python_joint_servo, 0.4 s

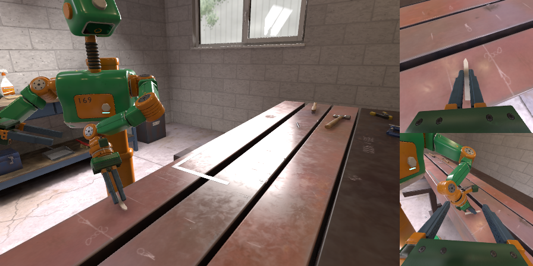R joints 33 43 -12 102 -61 88 -61, 336 -72 1064, -7 94 -32, 99 11 10, 80. L joints 82 11 -116 112 -139 101 138, 395 95 882, 61 34 -72, 49 -87 0, 11. Torso joints 811. Camera 1017 241 1283, -94 15 -32, 16 99 -2
right.servo_j([0.576, 0.755, -0.208, 1.772, -1.070, 1.533, -1.072])
right.gripper.move(0.080)
left.servo_j([1.430, 0.187, -2.022, 1.947, -2.419, 1.761, 2.416])
left.gripper.move(0.011)
torso.move(0.811)

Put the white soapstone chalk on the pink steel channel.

right.servo_j([0.577, 0.756, -0.206, 1.773, -1.068, 1.533, -1.070])
left.servo_j([1.408, 0.151, -2.064, 1.906, -2.432, 1.725, 2.445])
left.gripper.move(0.007)
